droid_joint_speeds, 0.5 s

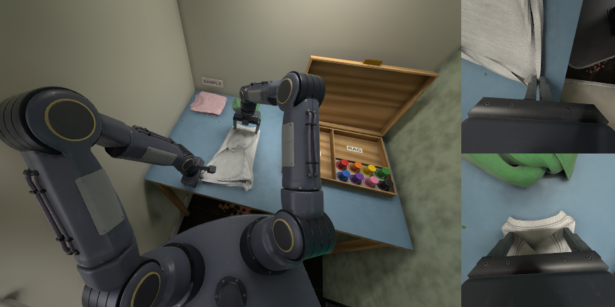R joints 3 57 -4 69 -20 54 37, 597 -249 17, 0 0 -100, -51 -86 0, 103. L joints -24 45 -1 120 -36 19 -63, 374 28 20, 7 -15 -99, -86 49 -14, 6. Torso joints 465. Base. Head -15 57. Camera 41 -19 706, 52 -14 -84, -26 -97 0

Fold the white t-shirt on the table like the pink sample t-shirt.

[0.00, 0.00, 0.00, 0.00, 0.00, 0.00, 0.00, 0.06, -0.01, -0.05, 0.00, 0.05, 0.00, -0.01, 0.01, 0.76, 0.000, 0.000, 0.000, 0.000, 0.00, 0.00]
